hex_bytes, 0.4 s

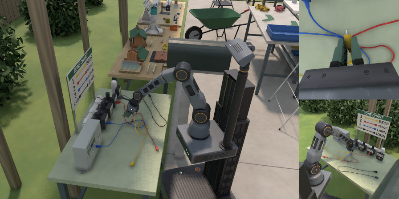R -137 1154 1521, -46 89 2, 6 0 100, 13. Base. Camera 2061, 1 56 83, 100 -2 0

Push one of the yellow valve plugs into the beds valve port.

9279579727827FF8DFFFF800800800
